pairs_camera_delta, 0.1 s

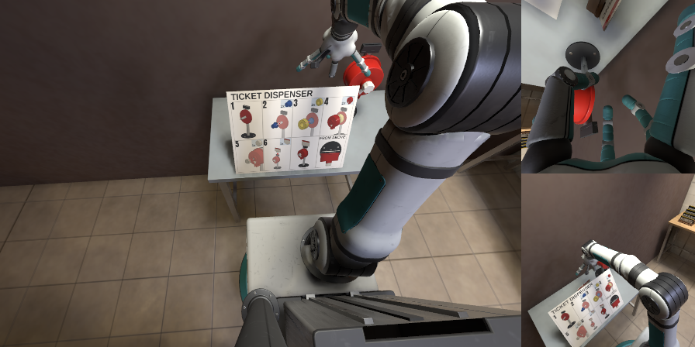R 253 -385 694, 20 4 98, 17 -98 0, 51, tips 0 -36 147, 113 -37 129, 19 26 147, -20 26 147, -112 -37 130. Base. Camera 692, 0 -47 -88

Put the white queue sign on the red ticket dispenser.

position x=-40 y=+23 z=+43 rotation rx=-11.1 ry=-5.5 rz=+1.2 grip=-7 thumb thumb_x=+0 thumb_y=+3 thumb_z=+0 index index_x=+0 index_y=+0 index_z=+1 middle middle_x=+0 middle_y=+0 middle_z=-1 ring ring_x=+0 ring_y=+1 ring_z=+0 little little_x=+0 little_y=+0 little_z=-1 | base forward=+0 left=+0 turn_left=+0.0
